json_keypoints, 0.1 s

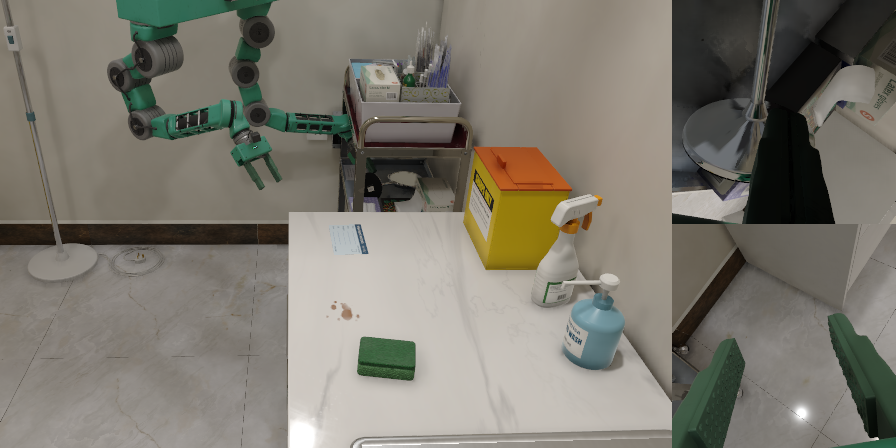R 451 -251 811, 70 -9 -70, -14 -99 0, 60. L 422 442 567, 77 -26 -58, 60 0 80, 0. Base. Camera 1500 -1530 1647, -46 73 -51, 83 55 4
{"right": {"points": [366.6, -239.5, 895.1, 456.4, -211.2, 810.7, 445.5, -290.1, 810.3]}, "left": {"points": [329.2, 473.8, 636.6, 427.9, 442.2, 575.4, 416.0, 442.3, 559.4]}, "base": [0.0, 0.0, 0.000]}

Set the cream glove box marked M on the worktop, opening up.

{"right": {"points": [365.9, -240.3, 895.0, 455.6, -212.1, 810.6, 444.8, -291.0, 810.2]}, "left": {"points": [330.9, 477.9, 634.7, 428.6, 446.1, 571.8, 416.2, 446.2, 555.8]}, "base": [0.1, 0.0, 0.000]}
